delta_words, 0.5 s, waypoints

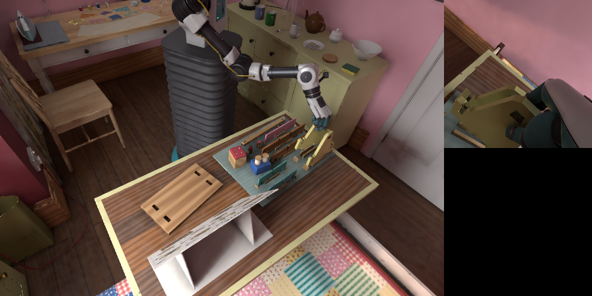R 426 772 843, 0 100 0, 61 0 -79, 5, tips 17 39 125, 20 61 126, 3 58 126, -10 40 66, -22 39 59. Base. Camera 966, 2 74 67, 100 -3 0

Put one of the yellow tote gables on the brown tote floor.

R left 34 up 73 near 13 tipaway 1 ccw 8 close 5t502531486i500484494m501487493l500500500 B500500500
